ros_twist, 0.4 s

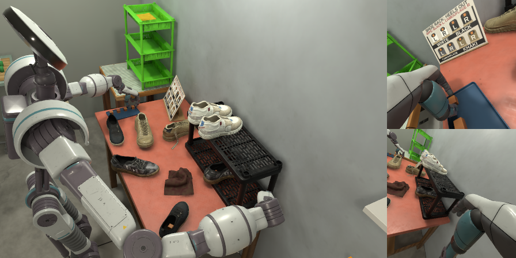R 698 -564 302, 12 13 -98, 70 69 18, 119, tips 21 -12 152, 30 128 154, 6 128 155. L 613 782 30, 1 0 -100, -100 -7 -1, 13, tips 21 -36 153, 23 -84 154, 9 -55 92. Base. Camera -20 -1189 1399, 40 69 -61, 88 -46 7

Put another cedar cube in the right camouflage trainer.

right_twist: {linear: {x: 0.000, y: 0.000, z: 0.000}, angular: {x: 0.00, y: 0.00, z: 0.00}}
right_gripper: {position: 0.119}
right_thumb: {thumb_x: 0.000, thumb_y: 0.000, thumb_z: 0.000}
right_index: {index_x: 0.000, index_y: 0.000, index_z: 0.000}
right_middle: {middle_x: 0.000, middle_y: 0.000, middle_z: 0.000}
left_twist: {linear: {x: 0.000, y: 0.000, z: 0.000}, angular: {x: 0.00, y: 0.00, z: 0.00}}
left_gripper: {position: 0.007}
left_thumb: {thumb_x: 0.000, thumb_y: -0.010, thumb_z: 0.000}
left_index: {index_x: 0.000, index_y: 0.000, index_z: 0.000}
left_middle: {middle_x: 0.000, middle_y: 0.000, middle_z: 0.000}
cmd_vel: {linear: {x: 0.000, y: 0.000}, angular: {z: 0.000}}
